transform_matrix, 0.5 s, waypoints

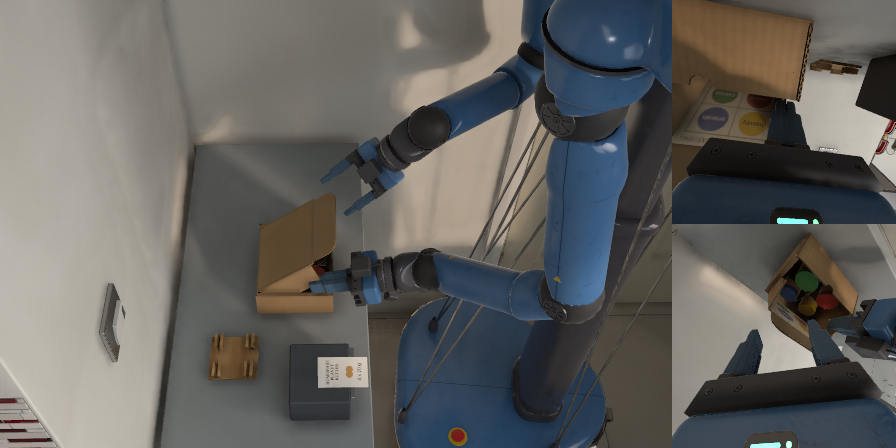R 397 -10 203, 69 16 -70, -65 57 -50, 65. L 430 127 91, 97 8 -24, -8 100 3, 2. Base. Camera 317 959 1370, 5 -61 -79, -100 -9 0
right matrix: -0.321 -0.645 0.693 0.397 -0.803 0.574 0.162 -0.010 -0.503 -0.505 -0.702 0.203; gripper: 0.065
left matrix: -0.241 -0.076 0.968 0.430 0.015 0.997 0.082 0.127 -0.970 0.035 -0.239 0.091; gripper: 0.002
base: 0.000 0.000 0.000

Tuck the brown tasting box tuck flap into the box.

right matrix: 0.140 -0.913 0.382 0.432 -0.942 -0.004 0.336 0.063 -0.306 -0.407 -0.861 0.238
left matrix: -0.247 -0.075 0.966 0.430 0.016 0.997 0.081 0.128 -0.969 0.035 -0.245 0.090; gripper: 0.000
base: 0.000 0.001 0.000
